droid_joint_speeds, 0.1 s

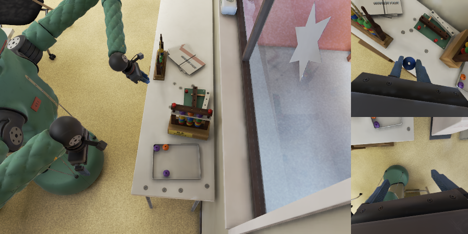R joints 7 118 21 128 129 -92 42, 470 -403 385, 0 0 -100, 0 -100 0, 110. L joints 111 40 -104 128 68 -87 103, 682 99 180, 56 13 -82, 24 -97 0, 32. Torso joints 453. Base. Camera 731 -736 1221, 7 49 -87, 99 -10 3

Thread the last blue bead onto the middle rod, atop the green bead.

[0.00, -0.01, -0.01, 0.00, -0.01, 0.00, 0.00, 0.00, 0.08, 0.69, -0.01, 0.09, -0.01, 0.42, -1.01, 0.99, 0.003, 0.000, 0.000, 0.00]
